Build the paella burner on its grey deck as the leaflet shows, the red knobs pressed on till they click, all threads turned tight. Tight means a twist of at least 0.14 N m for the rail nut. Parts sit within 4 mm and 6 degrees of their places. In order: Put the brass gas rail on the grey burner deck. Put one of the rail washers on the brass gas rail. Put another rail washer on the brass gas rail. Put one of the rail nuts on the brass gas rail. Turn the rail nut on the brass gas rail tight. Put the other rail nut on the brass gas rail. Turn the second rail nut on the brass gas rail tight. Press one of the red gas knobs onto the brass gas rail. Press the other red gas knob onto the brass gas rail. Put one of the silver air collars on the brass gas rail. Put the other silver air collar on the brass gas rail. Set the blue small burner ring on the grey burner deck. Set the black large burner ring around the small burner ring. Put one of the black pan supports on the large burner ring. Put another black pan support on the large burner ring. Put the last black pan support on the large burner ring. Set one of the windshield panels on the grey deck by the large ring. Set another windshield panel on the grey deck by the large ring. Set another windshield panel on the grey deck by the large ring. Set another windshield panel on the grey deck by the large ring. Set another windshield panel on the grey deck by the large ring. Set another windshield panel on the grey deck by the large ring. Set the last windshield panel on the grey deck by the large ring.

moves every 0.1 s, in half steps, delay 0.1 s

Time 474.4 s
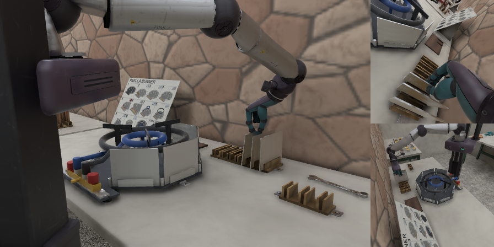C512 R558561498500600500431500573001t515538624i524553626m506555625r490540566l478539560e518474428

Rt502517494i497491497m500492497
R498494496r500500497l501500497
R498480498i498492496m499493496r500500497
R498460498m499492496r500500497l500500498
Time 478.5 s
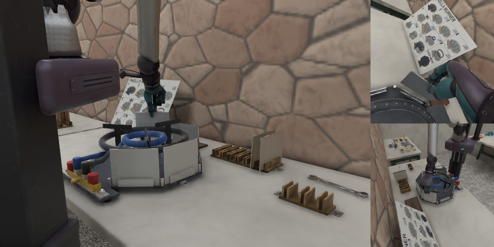C512 R465551540500600507503493600000t515540624i524553625m506552625r490543556l478542551e477426462

hold
hold
R499498494500500498500
R499500490498498498500
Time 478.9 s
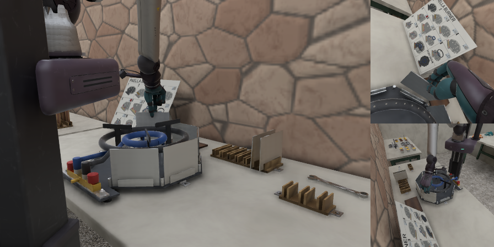C512 R465551540500600507503493600000t515540624i523553625m506552625r490543556l478542551e478427462

R499502486496496498500
R499504486494494499500
R499504486
R499504488
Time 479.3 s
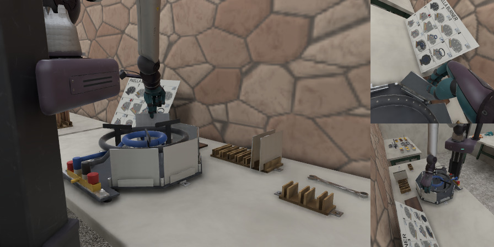C512 R465552538501600505500495600000t515540624i523553625m506552625r490543556l478542551e477426462

R499504492498498500500
R499504494
R500506498
R500510498
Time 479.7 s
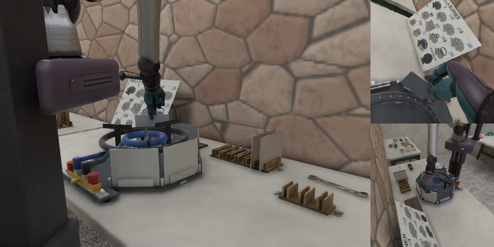C512 R464553537501600504499496600000t515540624i523553625m506552625r490543556l478542551e477427462

R500514498
R500516498
R500518498
R502518498
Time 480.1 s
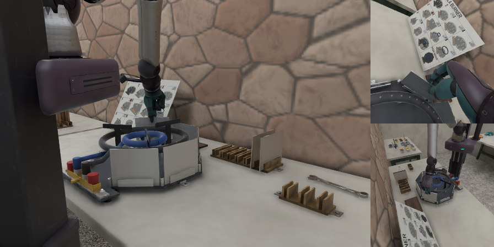C512 R464556537501600504499496600000t515540624i523553625m506552625r490543556l478542551e478429463

R502518498
R502514498
hold
hold
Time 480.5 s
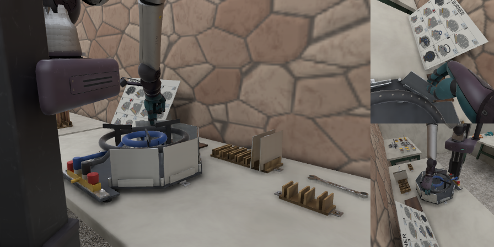C512 R465559537501600504499496600000t515539624i523553625m506552625r490543556l478542551e479432464

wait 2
R500498498t500507498i499496499m500495498
Rt501500500i500499500m500499500
Rt500498500i500502500m500502500
Rt500496500i500505500m500504500
Rt500494500i500509500m500509500r500499502l500499501
Ri500507500r500498504l501498505
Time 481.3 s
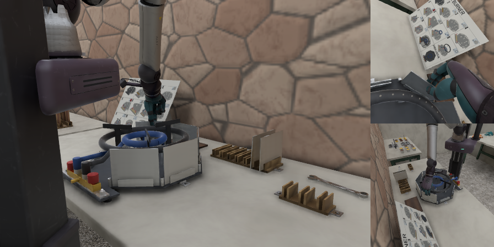C512 R465559537501600504499496600003t515537624i523555626m506554625r490543556l478542551e479432464

Rt500497500r500499503l500499503
Rr500499506l501498503
R500486498l501498503
R500466498r500499505
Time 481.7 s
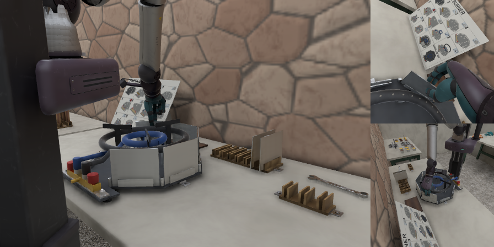C512 R465559537501600504499496600015t515532624i523562626m506562625r490541561l478540555e479432464

R504450498r500500502
R512442499r500500502l500500501
R538446502500498500500l500500501
R577458504
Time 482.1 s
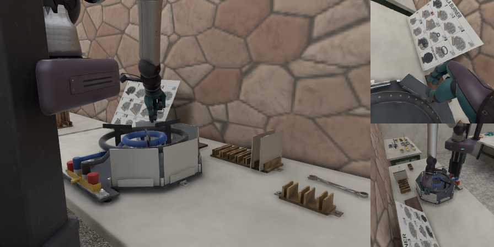C512 R465554537501600504499496600015t515532624i523562626m506562625r490540565l479538558e478428462

R615468508498496500500l500501501
R646472511498494500500
R664474511498494500500
R674476508500492500500
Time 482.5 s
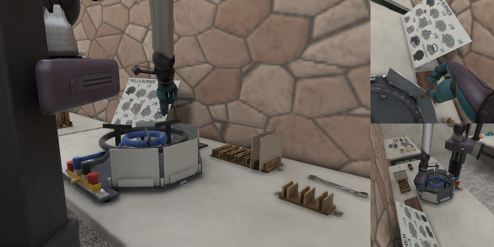C512 R480548539501600503497497600015t515532624i523562626m506562625r490540566l478539559e486427456

R677476498500490500500
R677478484500484500500e588564433
R673480464498478500500e583568425
R667484445498472500500e577572424
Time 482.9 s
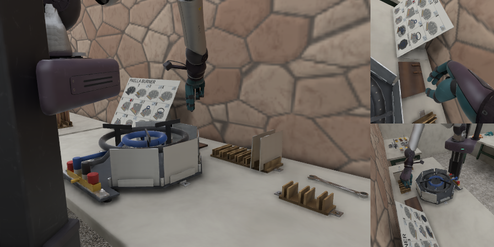C512 R507545540501600502492498600015t515532624i523562626m506562625r490540566l478539559e501435445

R657488422500464500500e572576420
R647492400500458500500
R633496384500452500500
R621498371498448500500
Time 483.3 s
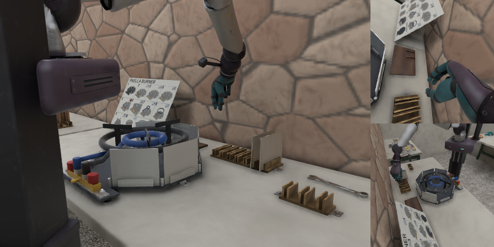C512 R532543529501600501474499597015t515532624i523562626m506562625r490540566l478539559e512446433

R610502362498446500500
R604502359498446500500
R593506370498450500500
R577512390498458500500
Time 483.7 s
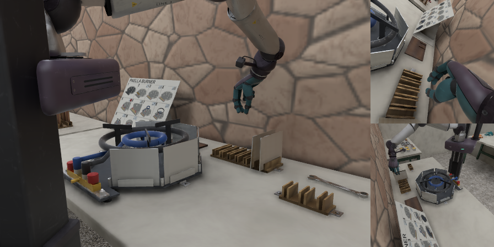C512 R551544509501600501448499585015t515532624i523562626m506562625r490540566l478539559e518456423

R552522420498468500500
R529536451498480500500
R512536477
hold
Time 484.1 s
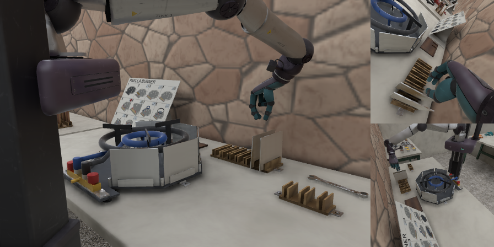C512 R562547494500600501432500574015t515532624i523562626m506562625r490540566l478539559e520466423

R500510496
hold
hold
hold
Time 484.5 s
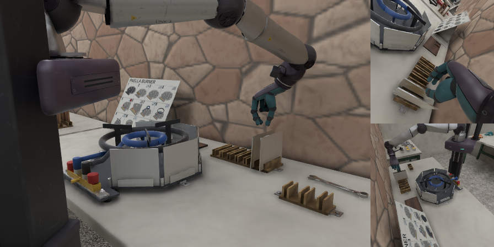C512 R563551493500600500431500572015t515532624i523562626m506562625r490540566l478539559e519469424

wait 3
R494494499
hold
hold
R496496498
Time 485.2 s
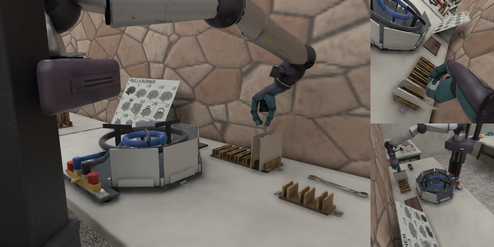C512 R562551493500600500431500573015t515532624i523562626m506562625r490540566l478539559e519469424

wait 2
R502508496
R505522491
R505538491
R503548492
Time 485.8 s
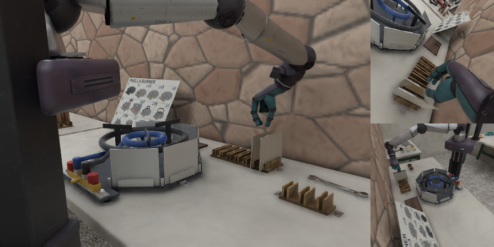C512 R563552493500600500431500572015t515532624i523562626m506562625r490540566l478539559e519470424

R502546496
R500538496
R498522498
R498510496
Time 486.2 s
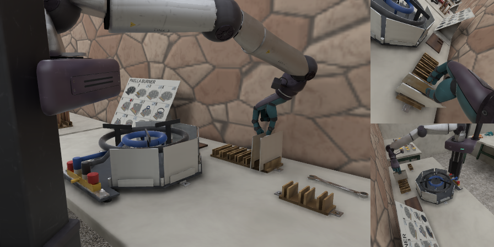C512 R564560492500600500431500572015t515532624i523562626m506562625r490540566l478539559e518477426

hold
R498498498
hold
hold
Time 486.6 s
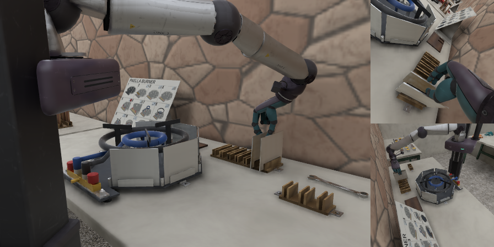C512 R564561492500600500431500573015t515532624i523562626m506562625r490540566l478539559e518478427

Rt500505500i500495500m500495500
hold
Ri500494500m500495500
Rt500504500i500494500m500495500
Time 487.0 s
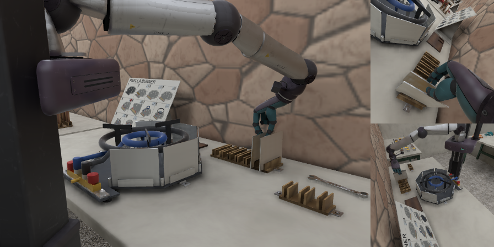C512 R564561492500600500431500572007t515536624i523558626m506558625r490540566l478539559e518478427

Rt500504500i500494500m501495500
Rt500504500i500495500m500495500
Rt500503499i500497499m500499499
Rt501510496i499495497m500497497r500500498l501500499
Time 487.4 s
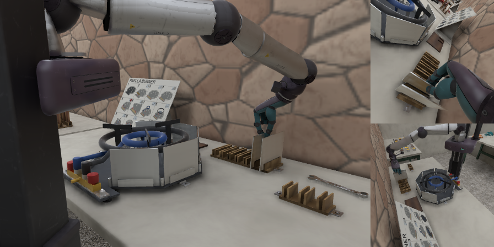C512 R564561492500600500431500573000t515538625i524553627m506553626r490540566l478539559e518478427

Rt502516493i498493496m500494496r500500497l501500497
Rt502519492r500500497
R498492498t502519493i498491496m499494498r500500497l501500497
R498478498t502517494r500500497
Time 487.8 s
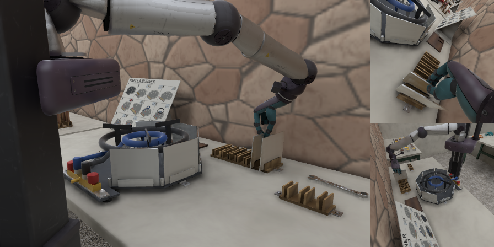C512 R564561492500600500431500573000t515540624i524553626m507553624r490540563l479539556e518479427

R498456498m499493497r500500497l500500498
R498428498
R496404498r500500497l500500498
R486382501
